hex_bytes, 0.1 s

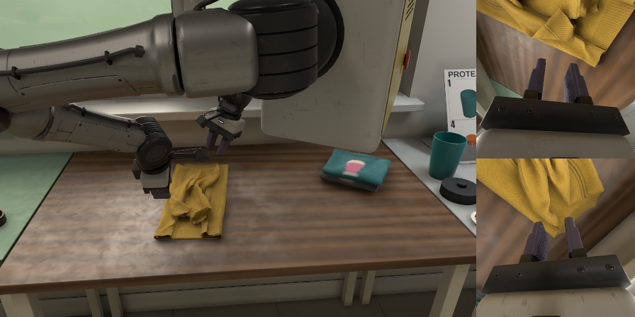R -65 476 998, -34 94 3, -81 -31 49, 28. L -179 469 765, -1 89 45, 4 45 -89, 30. Base. Camera 584, 0 46 89, 100 1 0

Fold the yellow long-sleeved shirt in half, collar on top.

7E97F77E68407E98C4B327DB7BE7FA79D807810AD3800800800
